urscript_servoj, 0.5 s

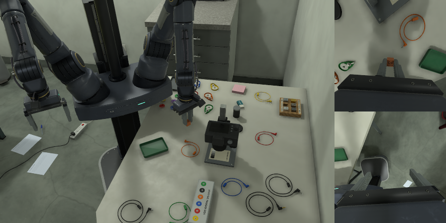R joints 4 0 -4 120 -23 60 4, 329 -301 250, 0 0 -100, 0 -100 0, 110. L joints -12 35 -20 130 -30 16 39, 334 222 66, 1 0 -100, 27 -96 0, 19. Torso joints 522. Base. Camera 1238 -120 923, -74 21 -64, 33 94 -8
servoj([0.0710, -0.0041, -0.0696, 2.0876, -0.4028, 1.0451, 0.0615]) # right
rq_move(0) # right
servoj([-0.2029, 0.6044, -0.3572, 2.2774, -0.5311, 0.2880, 0.6877]) # left
rq_move(211) # left
set_torso([0.522])
set_base([0.000, 0.000, 0.0000])

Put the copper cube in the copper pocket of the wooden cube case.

servoj([0.0709, -0.0021, -0.0695, 2.0862, -0.4029, 1.0447, 0.0619]) # right
servoj([0.1006, 0.3905, -0.3139, 2.1523, -0.4276, 0.5161, 0.4047]) # left
rq_move(255) # left
set_base([0.000, 0.000, -0.0007])
